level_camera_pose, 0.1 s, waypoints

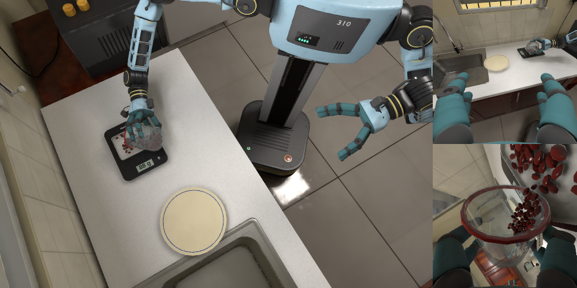R -241 903 383, 22 17 -96, 46 85 26, 70, tips 19 -42 131, 19 45 131, -19 45 131, -19 -44 131. L 302 697 308, -86 44 -26, -27 5 96, 112, tips 19 66 131, 19 -66 131, -19 -66 131, -19 66 131. Camera 1895, 0 93 37, 100 0 0
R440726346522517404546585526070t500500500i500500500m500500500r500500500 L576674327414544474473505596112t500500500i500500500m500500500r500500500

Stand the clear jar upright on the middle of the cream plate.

R441726345520522404536589528056t500519498i500471496m500470496r500529496
